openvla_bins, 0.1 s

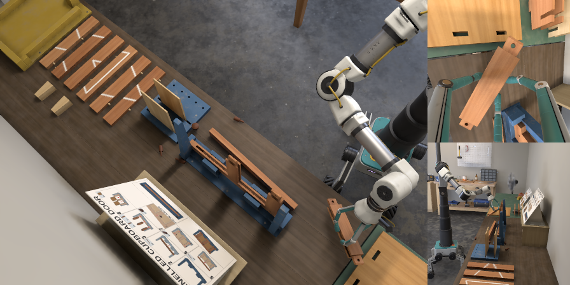R 444 317 1279, -22 64 74, -96 1 -29, 49, tips 0 -47 203, 21 10 200, -21 10 200. Base. Camera 2255, -8 -36 -93

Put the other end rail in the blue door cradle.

128 123 123 128 105 117 50 128 128 128 128 128 128 128 128 128 128 128 128
